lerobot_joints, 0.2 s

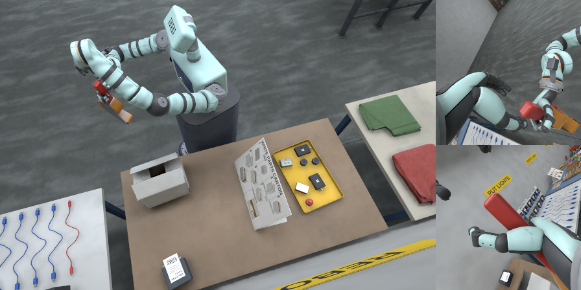R joints 64 44 -32 120 66 -49 136, 451 33 580, -8 100 -1, 99 8 -8, 7, tips 70 13 84, 16 32 57, 4 32 56. L joints 120 31 -42 53 141 -121 38, 455 -20 700, 1 0 -100, -42 91 0, 56, tips 13 -5 104, 18 -74 105, 3 -74 105. Torso joints 334. Base. Camera 398 836 1480, -22 -37 -90, -84 55 -2
{"right_j1.pos": 64.5, "right_j2.pos": 44.3, "right_j3.pos": -32.3, "right_j4.pos": 119.7, "right_j5.pos": 66.1, "right_j6.pos": -48.7, "right_j7.pos": 136.3, "right_grip.pos": 8, "right_thumb_x.pos": 70.1, "right_thumb_y.pos": 13.1, "right_thumb_z.pos": 84.0, "right_index_x.pos": 16.3, "right_index_y.pos": 32.5, "right_index_z.pos": 56.6, "right_middle_x.pos": 4.4, "right_middle_y.pos": 32.1, "right_middle_z.pos": 55.9, "left_j1.pos": 119.7, "left_j2.pos": 31.0, "left_j3.pos": -41.9, "left_j4.pos": 53.3, "left_j5.pos": 140.9, "left_j6.pos": -120.8, "left_j7.pos": 37.8, "left_grip.pos": 70, "left_thumb_x.pos": 12.9, "left_thumb_y.pos": -4.7, "left_thumb_z.pos": 104.3, "left_index_x.pos": 17.8, "left_index_y.pos": -73.6, "left_index_z.pos": 105.0, "left_middle_x.pos": 2.9, "left_middle_y.pos": -73.7, "left_middle_z.pos": 104.8, "t1.pos": 334.2, "forward.pos": 0.0, "left.pos": 0.0, "turn_left.pos": 0.0}

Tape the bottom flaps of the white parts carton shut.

{"right_j1.pos": 62.6, "right_j2.pos": 43.1, "right_j3.pos": -32.2, "right_j4.pos": 118.8, "right_j5.pos": 66.3, "right_j6.pos": -48.7, "right_j7.pos": 134.0, "right_grip.pos": 10, "right_thumb_x.pos": 70.0, "right_thumb_y.pos": 13.7, "right_thumb_z.pos": 84.2, "right_index_x.pos": 15.9, "right_index_y.pos": 34.8, "right_index_z.pos": 52.1, "right_middle_x.pos": 4.7, "right_middle_y.pos": 35.1, "right_middle_z.pos": 50.9, "left_j1.pos": 117.8, "left_j2.pos": 30.9, "left_j3.pos": -42.4, "left_j4.pos": 53.9, "left_j5.pos": 140.2, "left_j6.pos": -119.1, "left_j7.pos": 36.5, "left_grip.pos": 71, "left_thumb_x.pos": 13.0, "left_thumb_y.pos": -4.7, "left_thumb_z.pos": 104.4, "left_index_x.pos": 17.9, "left_index_y.pos": -73.4, "left_index_z.pos": 105.0, "left_middle_x.pos": 3.0, "left_middle_y.pos": -73.9, "left_middle_z.pos": 104.8, "t1.pos": 350.3, "forward.pos": 0.0, "left.pos": 0.0, "turn_left.pos": 0.0}
